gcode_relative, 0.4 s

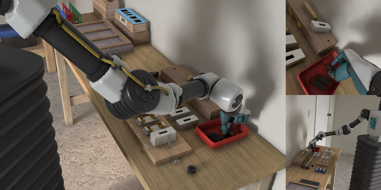R 441 -587 820, 0 0 -100, 97 -24 0, 9, tips 15 29 124, 16 62 126, 6 45 63, -10 42 56, -22 42 51. Base. Camera -444 -652 1504, 77 32 -55, 40 -92 1

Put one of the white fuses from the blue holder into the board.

G91 G1 X-0.8 Y0.2 Z2.9 A0.0 B0.0 C0.0 S12.4
M100 (thumb) 0.0 1.1 -0.1
M100 (index) 0.5 0.0 -0.1
M100 (middle) 0.0 -2.0 8.0
M100 (ring) 0.6 -2.3 4.5
M100 (little) 1.3 -2.3 6.8
